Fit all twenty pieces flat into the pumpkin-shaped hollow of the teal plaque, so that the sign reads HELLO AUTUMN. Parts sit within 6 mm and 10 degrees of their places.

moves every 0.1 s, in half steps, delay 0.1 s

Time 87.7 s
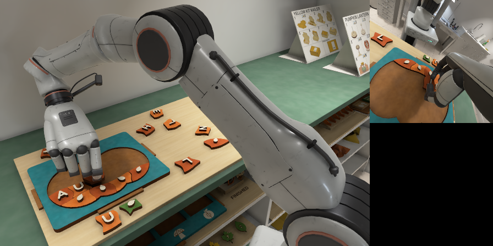C530 R437618384502600496553495415007t524545655i525585657m509562594r486560584l470558576e495527355

R504508501
R504510499
R502510498
R502508498
R501504496
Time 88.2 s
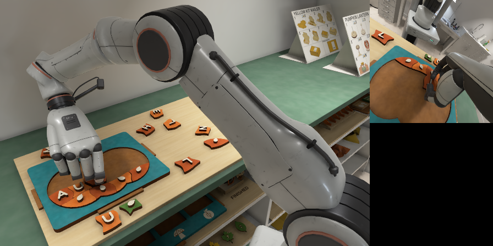C530 R437621384502600496553495415007t524545655i525585657m509562594r486560584l470558576e495527355

R501502496
R500502498
R502502498
hold
hold
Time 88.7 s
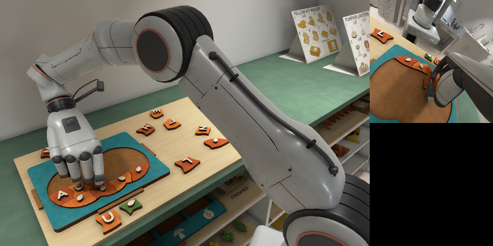C530 R437622384502600496553496415007t524545655i525585657m509562594r486560584l470558576e495527355

hold
Rt500502499i500498499m500500501
Rt500501500i500499500m500500501
R502496500t500499500i500501500m500500499
Rt500498500i500502500m500500499
Rt500497500i500503500
Rt500498500i499504500m500499506r500499503l500498503
Rt500500499m500500508l500498506
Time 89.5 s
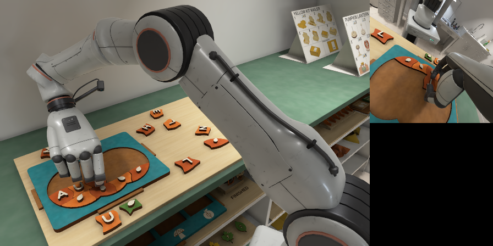C530 R437622384502600496553496415011t524543655i525588657m509562595r486559585l469557577e495527355

Rt500501500m500500508r500499503
Ri500500499m500500503r500500503l501500505
Rm500500503
Rm499500503r500500503
Rr499500503
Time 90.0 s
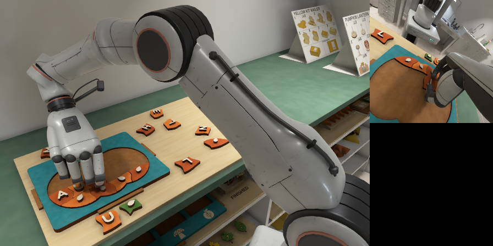C530 R437622384502600496553496415011t524544655i525590656m509562604r486559590l470556584e495527355

hold
R500494498r500499502
R500486498
R502476498502496500500r500499502
R505468495502492500500
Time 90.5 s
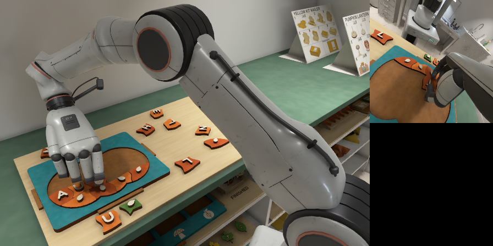C530 R437619384502600496554496416011t524544655i525590656m508561605r486558593l470556584e496526355

R510466484500478500500
R518470471498458498500
R525480458500440498500
R529490449500428498500
R532496445501422496500
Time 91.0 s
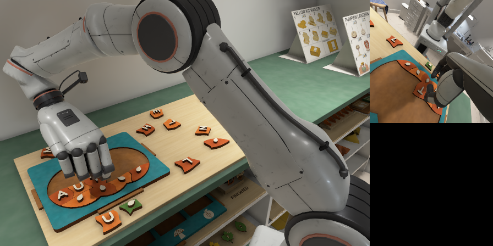C530 R442613375502600498585497447011t524544655i525590656m508561605r486557594l470556584e498518344

R531500447501420496500
R531500447501418496500
R529498449501420496500
R527502448501420496500
R525512450501420496500
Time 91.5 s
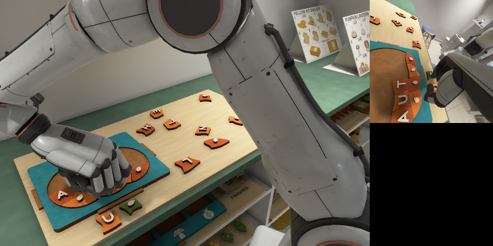C530 R450613361504600501598496520011t524544655i525590656m508561605r486557594l470556584e507507326

R521520455501430496500
R517528465500446498500
R513530478500466500500
R506524489500482500500
R503516496
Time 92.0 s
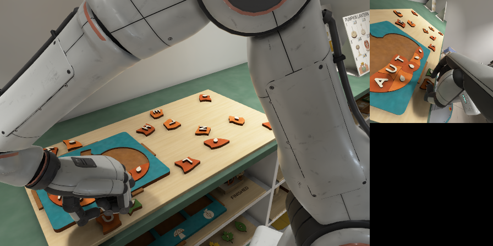C530 R453620353504600504580495560011t524544655i525590656m508561605r486557594l470556584e515502319

hold
hold
hold
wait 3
R502504500498500500500
R504508501
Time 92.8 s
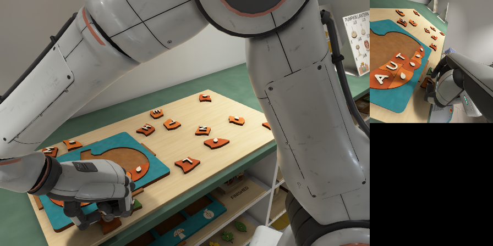C530 R453621353504600503580495560011t524544655i525590656m508561605r486557594l470556584e514503319

R504510501
R502508500
R502504500
hold
hold
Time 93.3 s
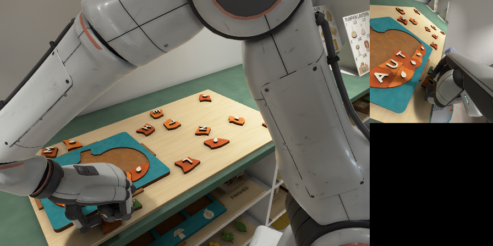C530 R453623353504600503580495560011t524544655i525590656m508561605r486557594l470556584e513503319

Rt500503500i500497500
Rt500505500i500495500
hold
Rt500503500i501495500
Rt500502500i501495500
Rt500502500i500498500
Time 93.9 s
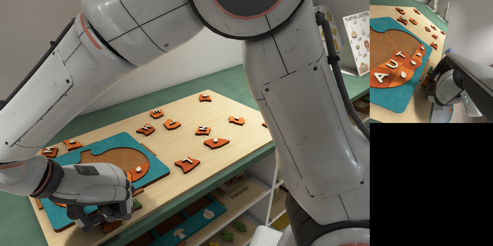C530 R453623353504600503580495560003t524548655i526585658m508561605r486557594l470556584e513503319

Rt500500498i500498498r500500499
R502500500t501502497i501496497m500500497r500500497l500500498
R502498500t501505497i501494497m501500495r500500496l501500496
R502486500r500500496l501501496
R502472502m500500495r500500496l501501496
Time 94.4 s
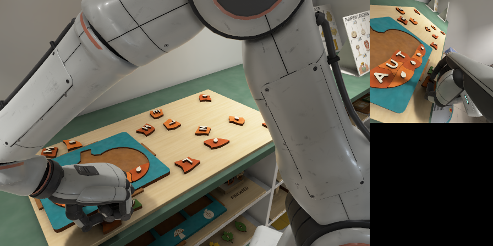C530 R453622353504600503580495560004t525547654i526584657m509562600r486557590l470556581e514503319

R502458511i501494498m500500496r500501496l501501497
R499452526m500500496r500501496l500501497
R491456562i501494497m500500496r500501496l500501497
R485470595m500500496r500501496l500501497
R479490622m500500496r500501496l500501497
